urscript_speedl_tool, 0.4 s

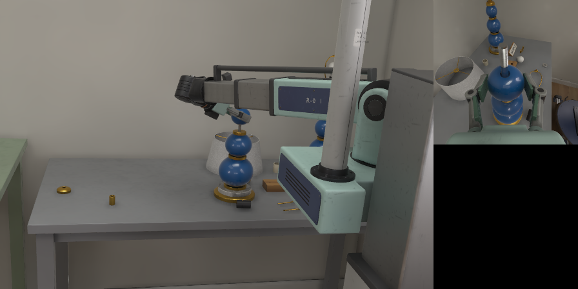R 108 407 1713, 77 43 47, 52 0 -86, 64. Base. Camera 1412, 2 29 96, 100 -7 0

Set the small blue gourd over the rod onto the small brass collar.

speedl(in_tool([-0.026, 0.001, 0.013, 0.00, 0.00, 0.00]), a=5)
rq_move(111)
set_base([0.000, 0.000, 0.000])
